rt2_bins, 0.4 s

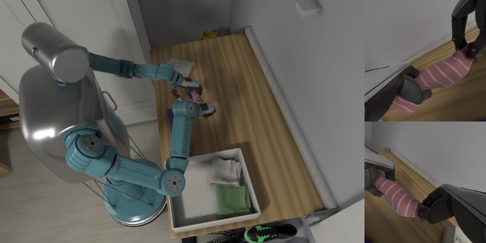R 520 -80 955, 3 24 -97, 100 -1 2, 1, tips 16 41 123, 22 56 125, 4 58 125. L 523 52 923, 3 -19 -98, -100 -1 -3, 3, tips 15 -41 122, 21 -59 124, 4 -59 124. Base. Camera 280 -686 1915, 11 53 -84, 93 -36 -11

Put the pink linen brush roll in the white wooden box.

0 128 128 128 128 128 128 255 128 128 128 128 128 128 128 128 128 128 128 128 128 128 128 255 128 128 128 128 128 128 128 128 128 118 121 126
